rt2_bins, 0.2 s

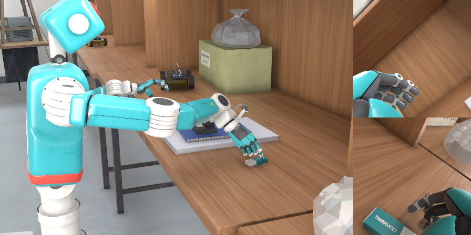R 520 -173 29, 44 7 -89, 16 -99 0, 27, tips 10 5 82, 10 55 83, 4 29 49, -7 27 43, -14 26 40. L 380 222 121, 78 -22 -58, -61 -10 -79, 30, tips 10 -11 82, 14 -51 83, 2 -51 82, -9 -52 80, -18 -53 72. Camera 9 -1139 456, 28 92 -29, 95 -30 -3

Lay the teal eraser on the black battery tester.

0 131 129 118 128 128 127 192 128 131 128 128 121 128 128 128 128 128 128 128 128 128 128 128 128 128 128 128 128 134 128 128 128 128 128 128 128 128 128 128 128 128 128 128 128
